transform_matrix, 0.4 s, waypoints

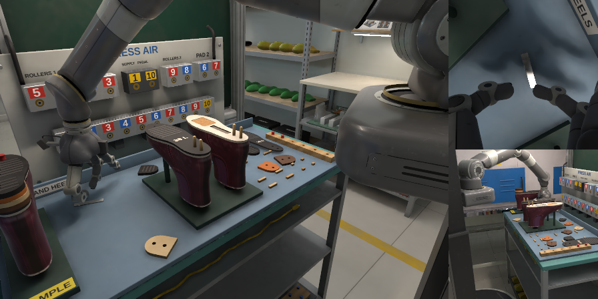R 756 175 57, 6 4 -100, 48 -88 -1, 29, tips 0 -27 158, 30 123 159, 0 25 160, -30 125 157. Base. Camera 108 547 479, 47 -78 -42, -86 -51 -2
matrix: 0.876 0.479 0.061 0.756 0.477 -0.878 0.041 0.175 0.073 -0.007 -0.997 0.057; gripper: 0.029; thumb: 0.000 -0.027 0.158; index: 0.030 0.123 0.159; middle: 0.000 0.025 0.160; ring: -0.030 0.125 0.157
base: 0.000 0.000 0.000

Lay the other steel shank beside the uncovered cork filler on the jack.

matrix: 0.954 0.301 0.002 0.776 0.301 -0.954 0.003 0.171 0.003 -0.002 -1.000 0.037; index: 0.030 0.124 0.157; middle: 0.000 0.026 0.160; ring: -0.030 0.124 0.157
